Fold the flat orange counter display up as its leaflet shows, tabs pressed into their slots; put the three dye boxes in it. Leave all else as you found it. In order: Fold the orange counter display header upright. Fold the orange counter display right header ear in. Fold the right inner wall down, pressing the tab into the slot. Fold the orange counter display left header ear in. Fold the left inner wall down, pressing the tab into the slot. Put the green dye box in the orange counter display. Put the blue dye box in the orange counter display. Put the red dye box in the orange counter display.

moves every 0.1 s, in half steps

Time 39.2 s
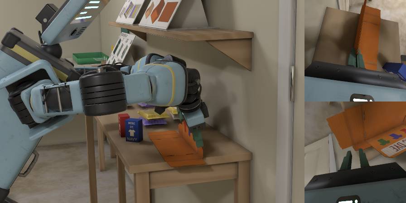C511 R531603598520591536482467593022e472549519 L524600658512577437402500482002e460572741

R560508521
R534534527e533512533
R509556526
R483542510502500496500
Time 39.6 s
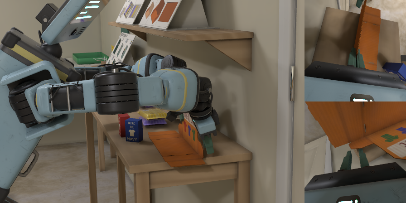C511 R539611604520591536482468593022e479550525 L524600658512577437402500482002e460572741

R463514492501502492500
R451500491500504490500
R448500500503504490500
R452500515503502490500
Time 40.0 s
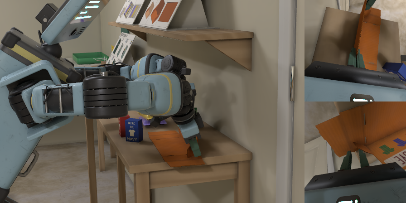C511 R529612603527589536482467593022e473551519 L524600657512577437402500482002e460572741

R458500528501502492500
R469500539501504492500
R478502548501504492500
R492502550503502493500
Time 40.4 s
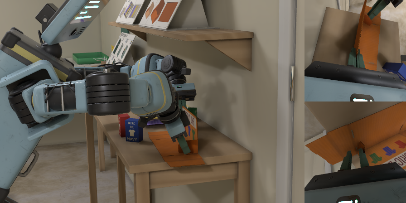C511 R523611611534587536483468593022e475549521 L524600657512577437402500482002e460572741

R505500548503502493500e528498529
R515500541
R522500534500500497500
R525500524
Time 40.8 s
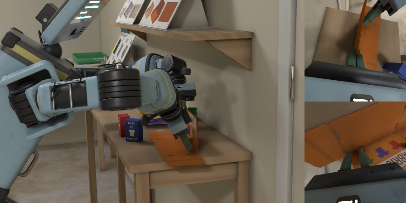C511 R526611621537585537482468593022e481548528 L524600658512577437402500482002e460572741

R522500516
R514500509
R502500503500500500500
R460498496491498509500
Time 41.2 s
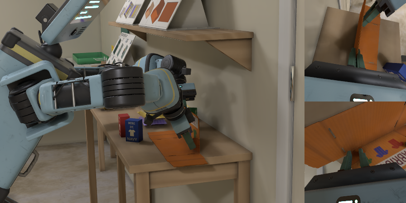C511 R528611622537585537482468593022e482548531 L524600658512577437402500481002e460572741

R420494488482494516500 L499506498
R419494477478494518500e492482496
R442498463478494521500
R475502441478494521500
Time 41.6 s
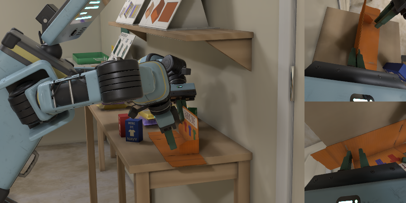C511 R512610616522595523481481596022e481544530 L524600658512577437402500481002e460572741

R503502422478496521500
R519504413480498520500
R526506413480498517500e485510479
R528506416482498513500e486512481
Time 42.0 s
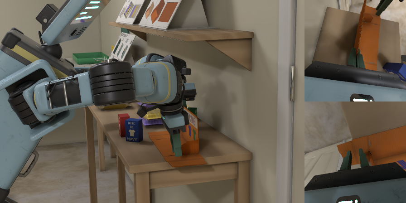C511 R516611597509599509481493598022e477544525 L524600658512577437402500481002e460572741

R530510419484500512500e488510484
R534512421484500512500e493506490
R535514428485500510500e498504497
R523518456492500506500e500510497
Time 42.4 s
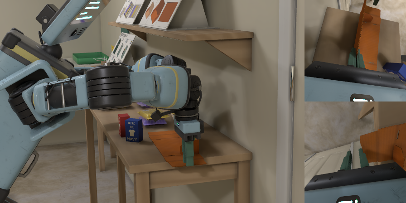C511 R522613582501600500481500598022e475546522 L524600658512577437402500481002e460572741

R508522484
R502520499
R501514502
R501508502
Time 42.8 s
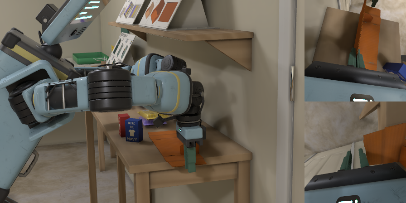C511 R523617580500600499481501598022e475548522 L524600658512577437402500481002e460572741

R500504500
hold
hold
R499498508
R498498518
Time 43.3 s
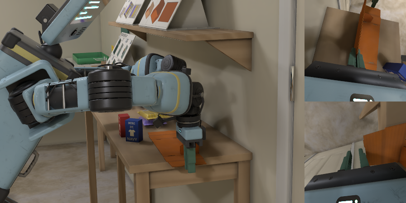C511 R523618581500600499481501598022e476548522 L524600658512577437402500481002e460572741

R498498518500498500500
R499496513
R498486511
R498476514506500501500
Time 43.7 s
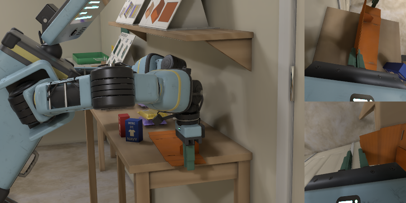C511 R523617583500600498481502598021e477547524 L524600658512577437402500482002e460572741

R499472516518500504500
R497470517529500506500
R497476520535500507500
R496484522536498506500
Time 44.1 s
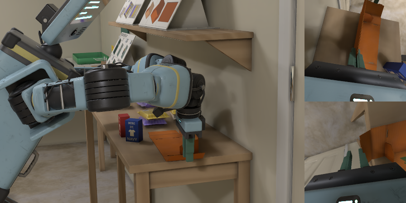C511 R522610587497599515481484597022e474548520 L524600658512577437402500482002e460572741

R494496529533500505500
R493508535526500506500
R497520530510500503500
R498522518494500499500
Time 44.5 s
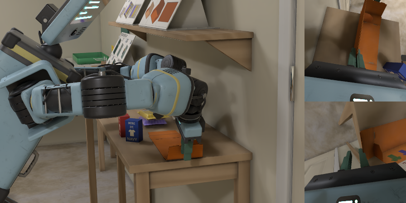C511 R521611593493594532482467593022e473550519 L524600658512577437402500482002e460572741

R496506515
R496488518503500500500
R495476523511500502500
R494472529514500502500
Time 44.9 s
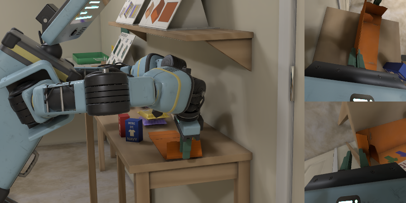C511 R521611596494595532482467593022e474549520 L524600658512577437402500482002e460572741

R492474533515498504500e504508502
R493482535518498504500e503510500
R494496529518500504500e502512499
R495504523518500504500
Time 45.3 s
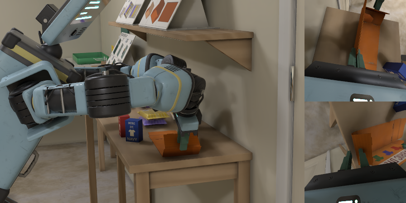C511 R519606604491589545483454587022e474551520 L524600658512577437402500482002e460572741

R496514515518500504500
R497522507517500503500
R498526504514500502500
R499528506510500503500
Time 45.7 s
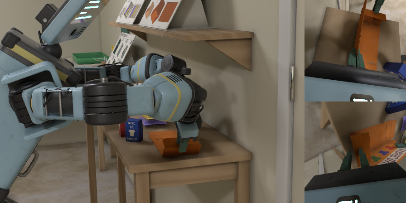C511 R519608606490582556484443580023e473555518 L524600658512577437402500482002e460572741

R497532507
R499534508
R497534507497500502500
hold
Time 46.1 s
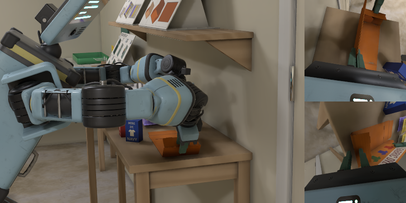C511 R519608606489580560484439578024e472556518 L524600658512577437402501482002e460572741

hold
hold
R497514507497500502500
R497496507498500501500
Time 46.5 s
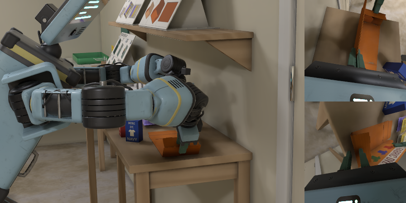C511 R519608606489579560484439577023e472556517 L524600658512577437402501482002e460572741

R496488515489500498500
R494486526477500495500
R495492531468500493500
R495500528465500493500
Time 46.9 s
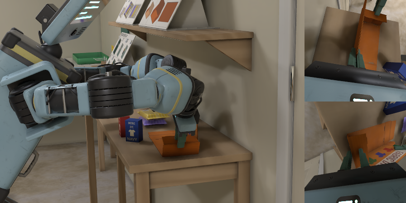C511 R518605611490587548483451585023e477550523 L524600658512577437402500482002e460572741

R497508517464500494500
R499514508463500492500
R499518506464500491500e528476549
R499524506465500493500e527480552
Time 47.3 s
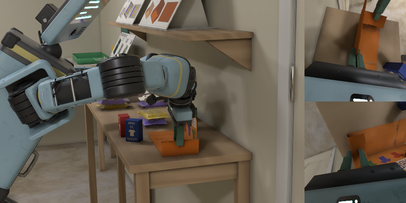C511 R517606614496597523481477595023e483542534 L524600658512577437402500482002e460572741

R500530503467500495500
R502528499468500493500
R502522499479500495500
R500518500490500497500
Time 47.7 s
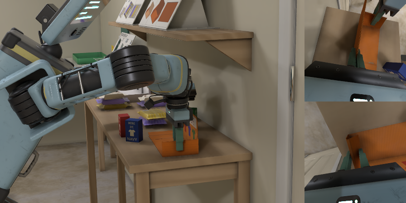C511 R517611614500600502480498598023e488538544 L524600658512577437402500482002e460572741

hold
R502504499498500501500
R502502499
hold
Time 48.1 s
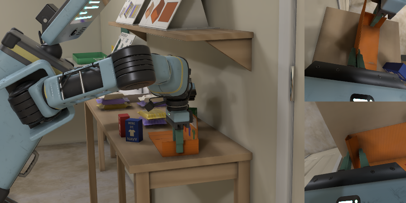C511 R517613614500600500480500598023e488538545 L524600658512577437402500482002e460572741

hold
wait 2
R502502499
hold
hold
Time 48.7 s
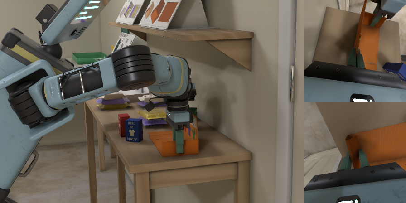C511 R517613614500600500480500598023e488538545 L524600658512577437402500482002e460572741

hold
R501502494500500500484
R503502490
R501500492
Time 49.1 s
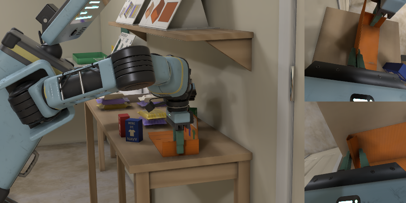C511 R517613613500600500480500598023e488539544 L524600657512577437402500482002e460572741

hold
hold
hold
hold
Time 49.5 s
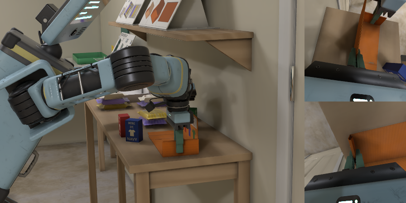C511 R517613612500600500481500598006e487539543 L524600657512577437402500482002e460572741

hold
hold
R501502502500500500497
hold
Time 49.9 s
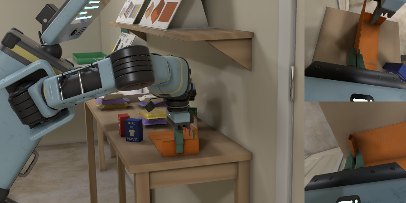C511 R517613612500600500481500598006e488538544 L524600657512577437402500482002e460572741

hold
R500510503500498500506
R500518503
R500526503
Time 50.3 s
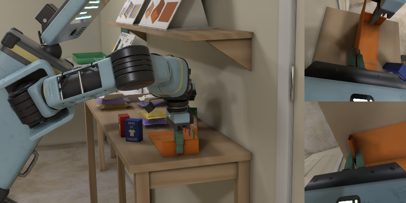C511 R517614612501600499481501598007e488538544 L524600658512577437402500482002e460572741

R500530503
R498528501
R498524501
R498520501
hold
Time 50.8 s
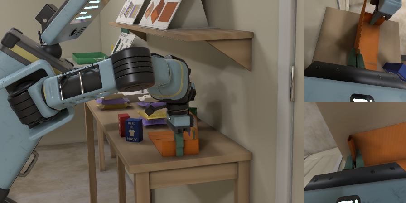C511 R517616612501600499481501598006e488539544 L524600658512577437402500482002e460572741

R498514501
R498510501
hold
hold
L501502502500500500500
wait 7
L500500500500500500521
hold
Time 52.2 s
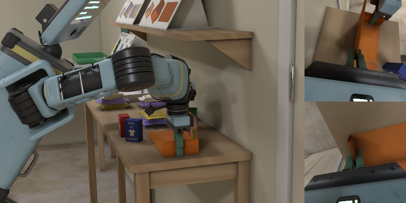C511 R517616612501600500481501598006e488539544 L524600658512577437402500482015e460572741

hold
R498508501501500502500 L503500500
L502500506
L496498525
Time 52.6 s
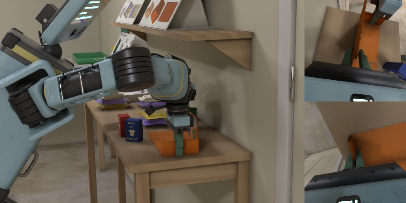C511 R517616612501600500481500598006e488539544 L524600659512577437402500482023e460572741

L492496547
L491498563497500500500
L493502566500506497500
L504504556513528483500
